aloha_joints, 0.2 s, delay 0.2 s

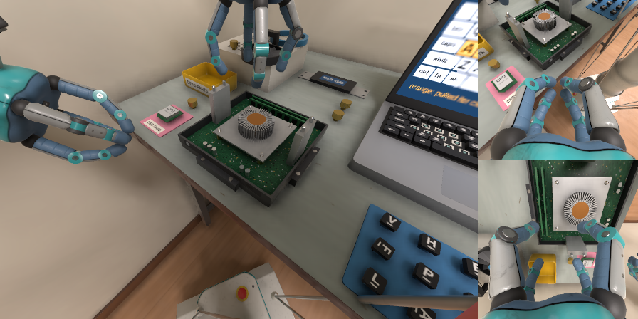R joints 120 40 -128 112 115 -42 -3, 402 -148 955, 0 0 -100, 27 96 0, 75, tips 0 -45 123, 44 0 123, 0 44 123, -44 0 123. L joints 38 41 -48 103 -79 63 -106, 368 58 906, -23 -79 -57, -80 -19 58, 14, tips 0 14 123, 13 0 123, 0 -14 123, -14 0 123. Torso joints 477. Base. Head -21 50. Camera 148 -28 1066, 60 -23 -77, -36 -93 0
[0.669, 0.721, -0.832, 1.800, -1.377, 1.093, -1.849, 0.11, 0.000, 0.014, 0.123, 0.013, 0.000, 0.123, 0.000, -0.014, 0.123, -0.014, 0.000, 0.123, 2.093, 0.695, -2.229, 1.952, 2.003, -0.731, -0.056, 0.60, 0.000, -0.045, 0.123, 0.044, 0.000, 0.123, 0.000, 0.044, 0.123, -0.044, 0.000, 0.123, 0.477, 0.000, 0.000, 0.000, -0.372, 0.873]

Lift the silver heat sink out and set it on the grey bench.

[0.670, 0.721, -0.833, 1.800, -1.378, 1.092, -1.847, 0.11, 0.000, 0.014, 0.123, 0.014, 0.000, 0.123, 0.000, -0.014, 0.123, -0.014, 0.000, 0.123, 2.046, 0.623, -2.232, 2.099, 1.749, -0.641, 0.274, 0.60, 0.000, -0.045, 0.123, 0.044, 0.000, 0.124, 0.000, 0.044, 0.123, -0.045, 0.000, 0.124, 0.477, 0.000, 0.000, 0.000, -0.372, 0.873]
